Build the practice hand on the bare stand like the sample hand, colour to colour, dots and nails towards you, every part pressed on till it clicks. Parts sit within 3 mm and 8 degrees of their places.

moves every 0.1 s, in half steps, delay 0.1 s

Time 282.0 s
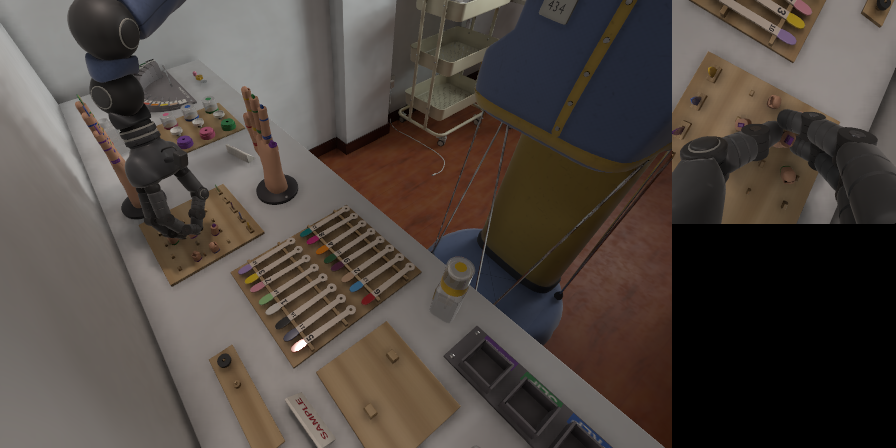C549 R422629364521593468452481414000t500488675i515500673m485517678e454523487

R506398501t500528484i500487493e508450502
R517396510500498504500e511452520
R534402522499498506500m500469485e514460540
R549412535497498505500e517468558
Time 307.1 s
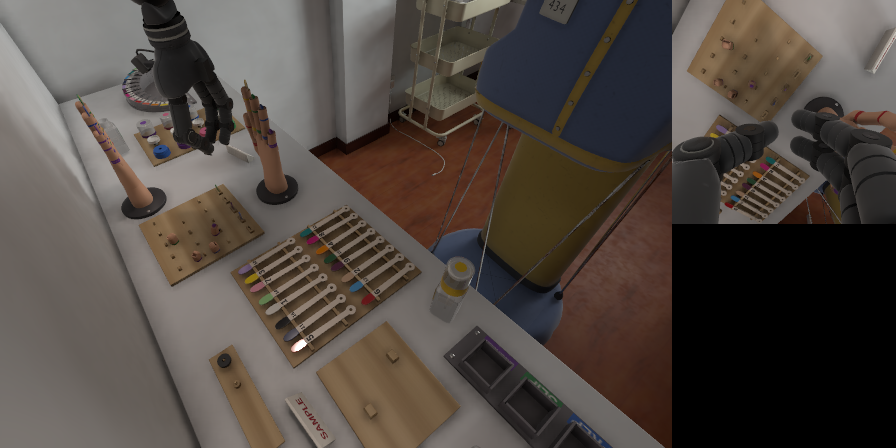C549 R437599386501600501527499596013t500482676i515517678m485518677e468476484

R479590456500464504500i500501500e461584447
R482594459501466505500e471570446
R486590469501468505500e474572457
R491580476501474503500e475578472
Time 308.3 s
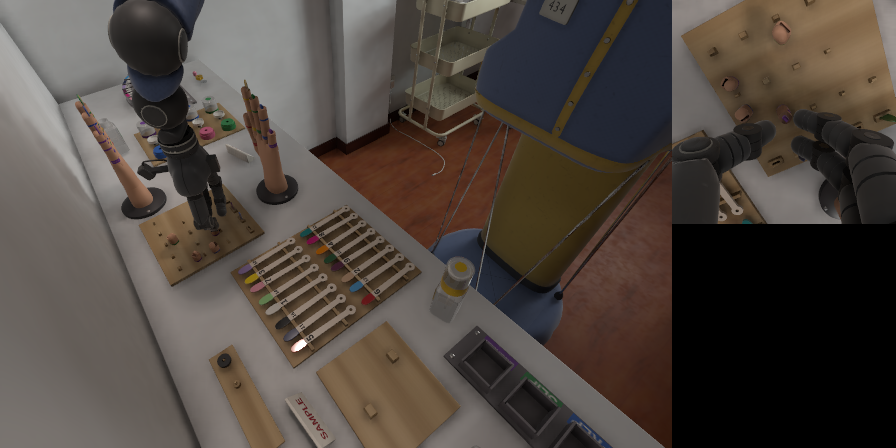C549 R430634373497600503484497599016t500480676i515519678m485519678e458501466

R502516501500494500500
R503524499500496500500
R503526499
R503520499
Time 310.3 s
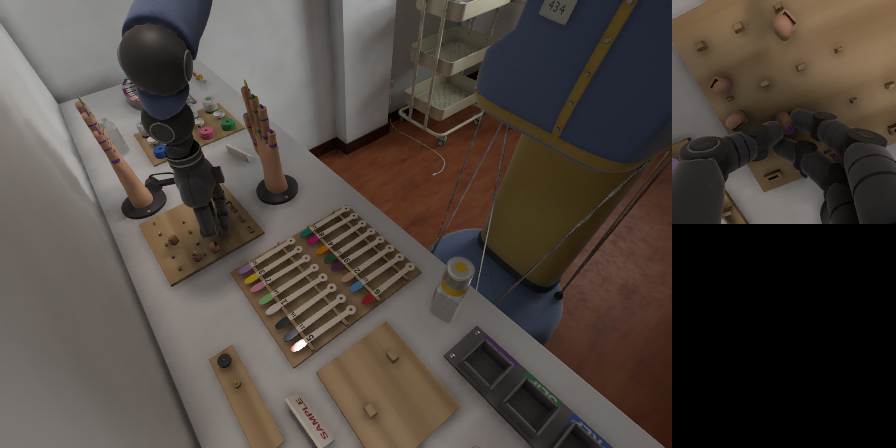C549 R430641373497600503481497598000t500488675i515515679m485499673e457505465

R503486499t500512495
R504472500502504501500
R505454503502514501500
R510440503502526501500
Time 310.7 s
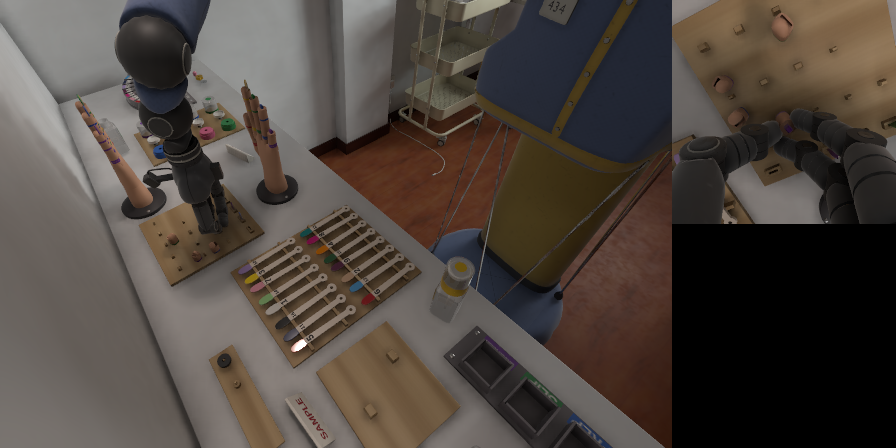C549 R430637373497600503484496599000t500487675i515515679m485500674e457504465

R516432509502532501500
R521432512503536502500t500514494i500481492m500498498e507474511
R522430513504538500500t500517492i500478491m500495497e509470512
R527432513504538500500t500520490i500476489m500493496e509472512
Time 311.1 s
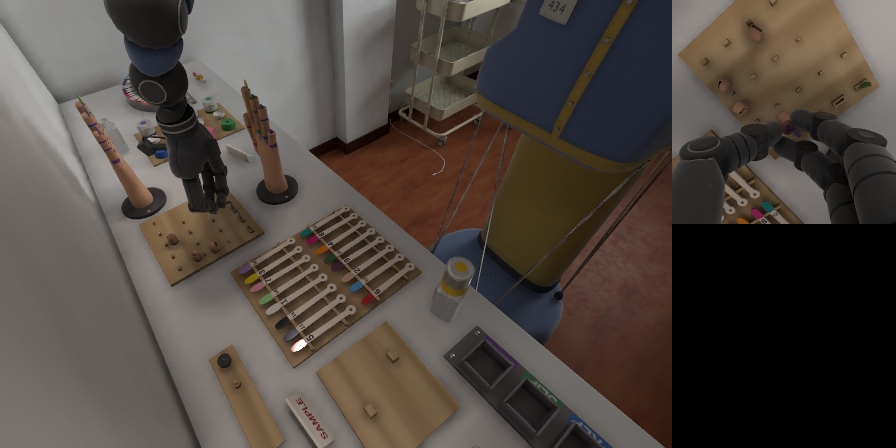C549 R433623375497600505509495599000t500487675i515515679m485500674e459498469

R526436515504538500500t500523488i500473487m500491495e508476514
R528438516503538499500t500526486i500470486m500489494e514462508
R527438518503538499500t500528484i500468484m500487493e519448507
R528440519504536500500e518454506
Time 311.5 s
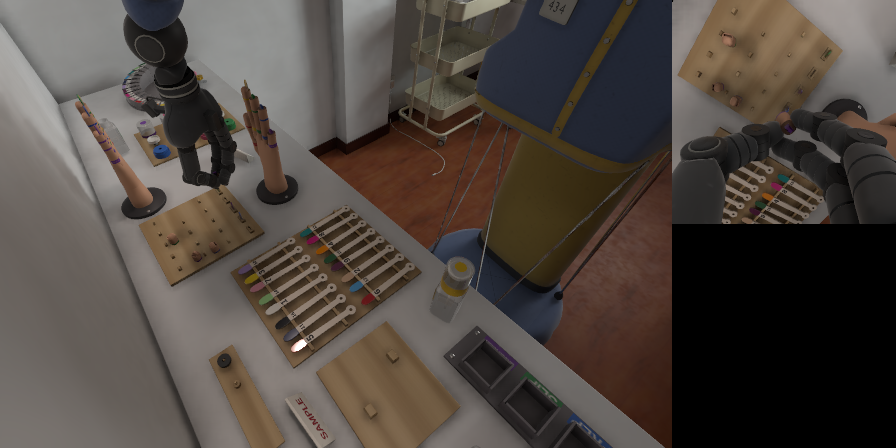C549 R439609379499600507538494592000t500488675i515515679m485498673e461490473

R529444517505536499500t500528484i500467483e521452503
R529446517504538498500m500488493e522454506
R528448519504538498500e515468513
R528450519504536498500e516468512
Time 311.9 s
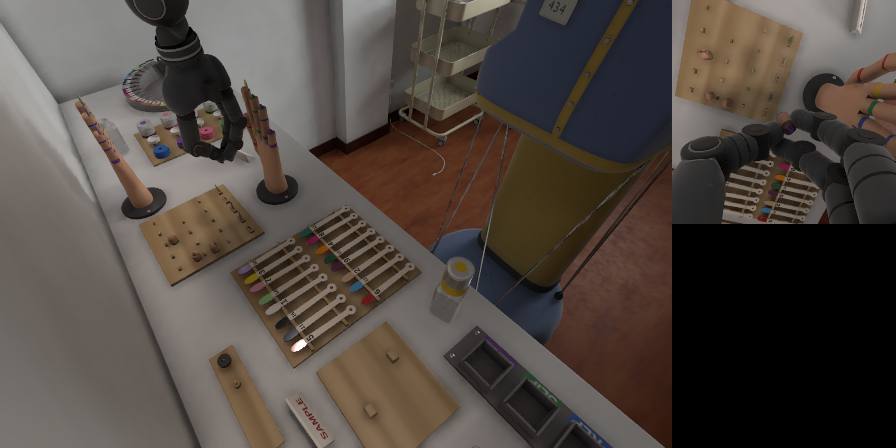C549 R445598383502600510562492578000t500488675i515515679m485497672e467478475

R530452520504536498500e522460510
R531454518504538500500e517470514
R529458517503538499500e514476515
R527462518504536498500e520466514
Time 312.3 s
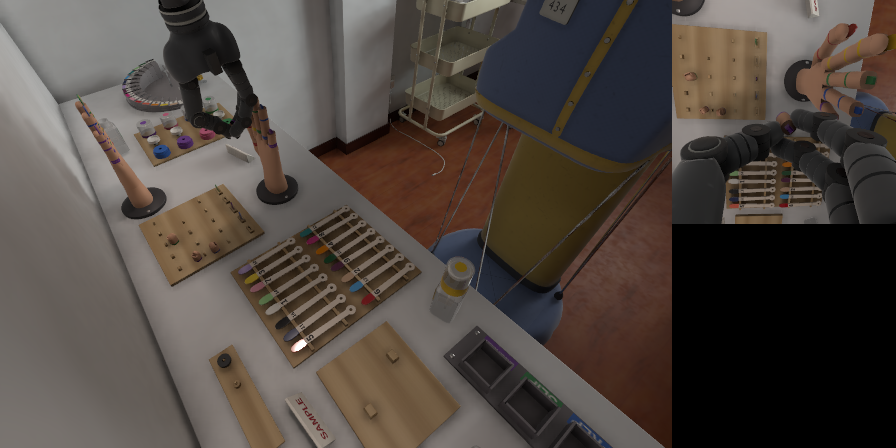C549 R451588388505599511581490557000t500488675i515515679m485497672e471470479

R527464518504536498500e517474514
R527468518504536498500t500524487i500470485m500491495e508490523
R527474518502536497500t500518491i500474488m500495497e501504526
R525480517502536497500t500515493i500476490m500498499e498508527
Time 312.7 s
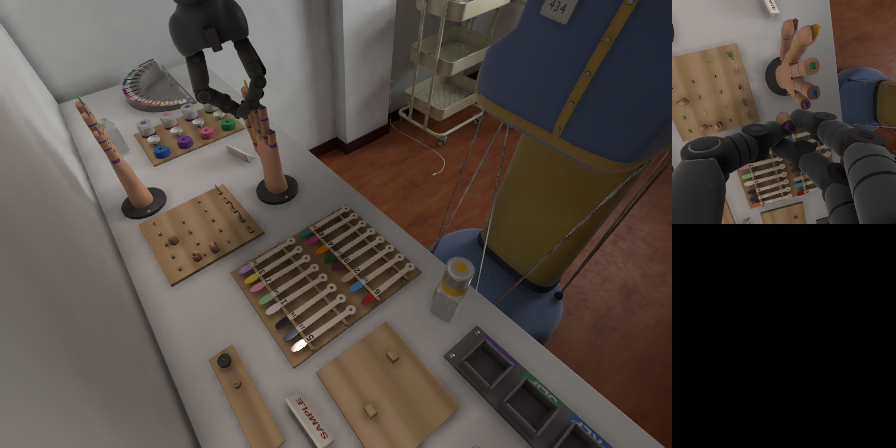C549 R456581392509599510594488533000t500488675i515515679m485497673e474464484

R526488515502536497500t500512495i500479491m500499500
R524494514502536497500m500499500
R521508512502536497500t500511496i500480492m500499500
R517522510502534497500t500515493i500477490m500497498
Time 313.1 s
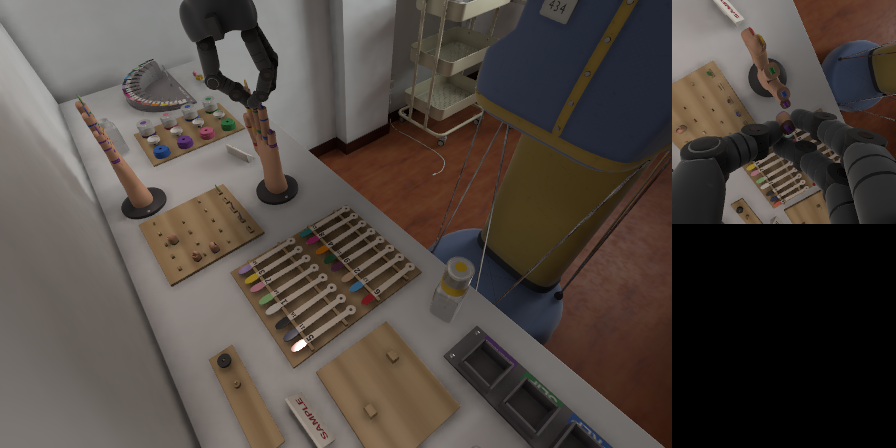C549 R461579395514599508599485505000t500487676i515515679m485499674e474466491

R512542507501528498500t500514494i500479491m500498499
R508556502501518498500t500513494e482536508
R506552501501510498500t500512495i500480492m500499500
R504536500t500514494i500479491m500498499
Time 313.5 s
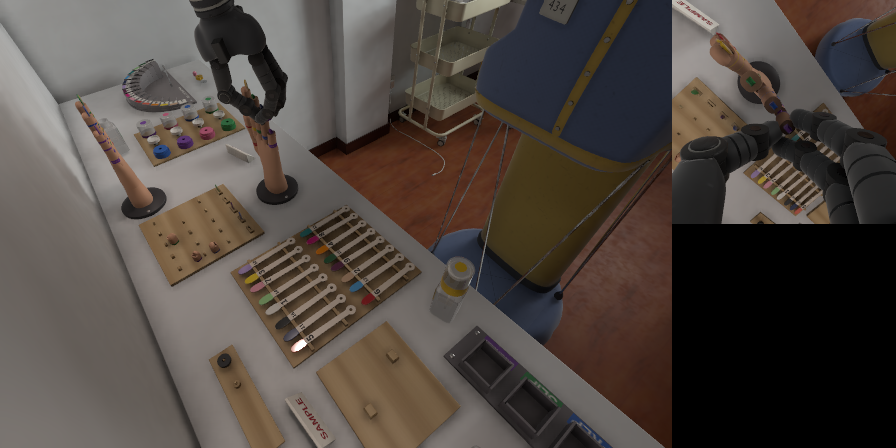C549 R463590397517598506598483487000t500487676i515515679m485499673e471473494

R503518499499500502500t500513494m500499499
Rt500512495i500480492
hold
hold
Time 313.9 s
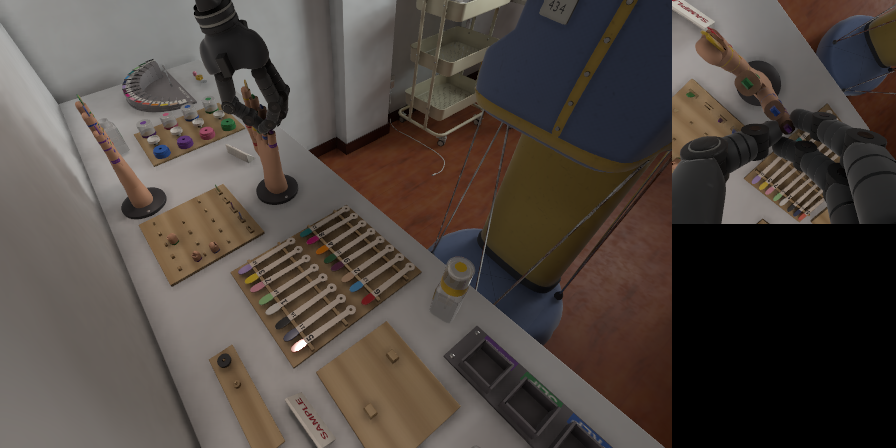C549 R463594397517598506598484486000t500487676i515515679m485499673e469476494

R506496497500494504500
R509498496498492508500
R509498496498494508500
R505500499
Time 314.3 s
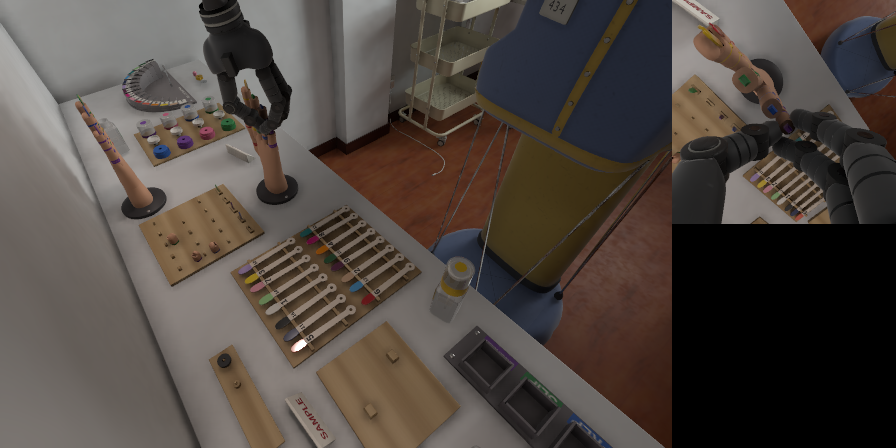C549 R464594396513599506599487490000t500487676i515515679m485499673e470476494

R503502499
R503502499500498500500
R503506499500492500500t500514494i500479490m500498499
R503510499500490500500t500517492i500476489m500495498
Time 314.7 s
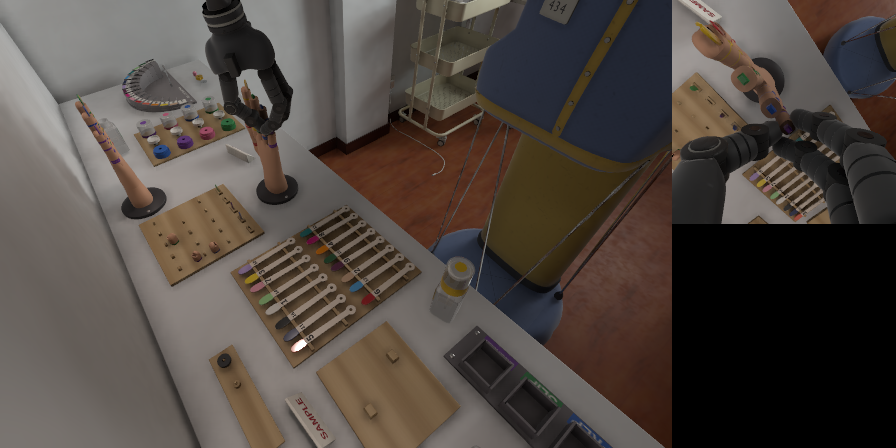C549 R464594396512599506599488492000t500487676i515515679m485499673e470476495

R502514501500506500500t500520490i500473487m500493496
R501516503500520500500t500523488i500471486m500491495
R502518504500504500500t500525486i500468484m500489494
R503518502500482500500t500528484i500466482m500487493e497504494
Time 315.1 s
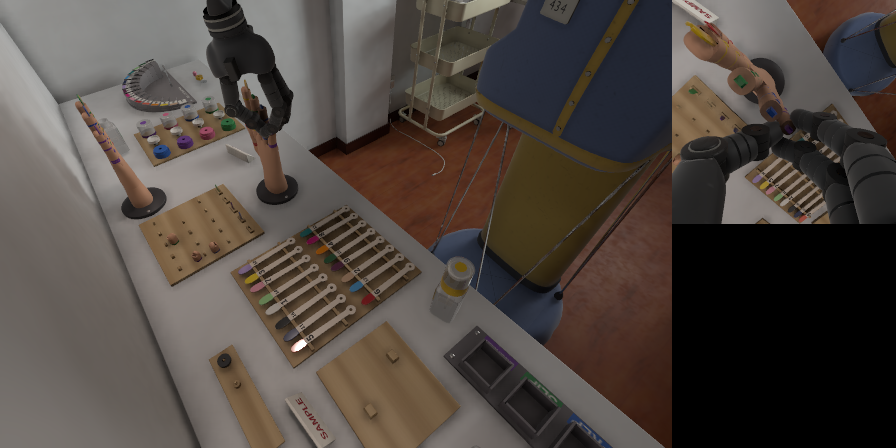C549 R464596396513599505599488488000t500488675i515515679m485498673e469477495

R504514500500490500500t500527485e498502496
R503516502500506500500t500529483i500469485
R502516504497508501500
R504514505496504502500
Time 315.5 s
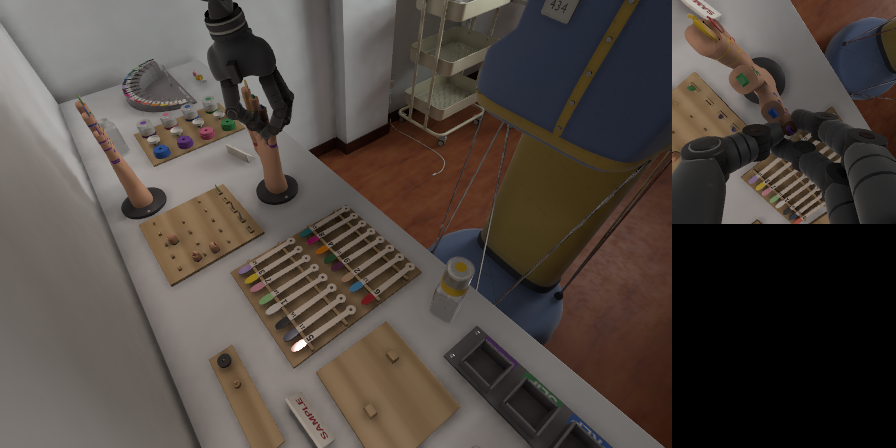C549 R464597396512599506599488491000t500489674i515516679m485497672e469477494

R504514505496500502500
hold
hold
hold
hold
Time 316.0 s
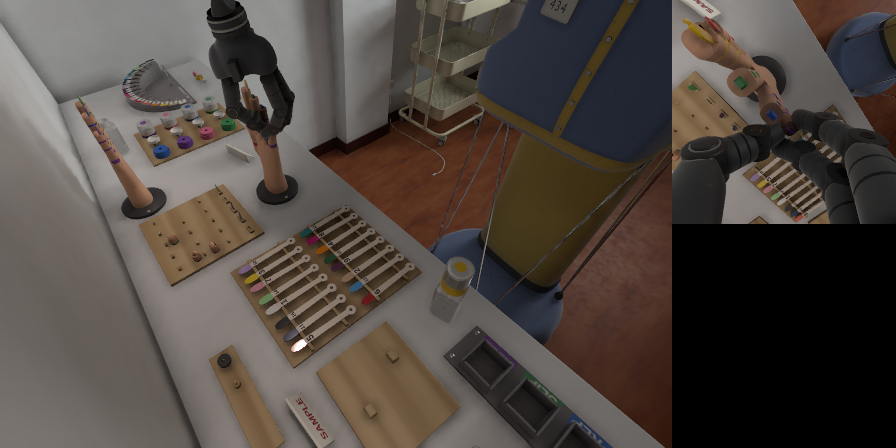C549 R464597396511599504599489491000t500490674i515516678m485497672e469477496

R502514504
Rt500522488i500475490m500491495
R502506504t500508497i500491498m500497499
R503500502t500499500i500501500m500501500
R506500501t500498500i500502500m500502500
R509498501t500497500i500502500m500503500
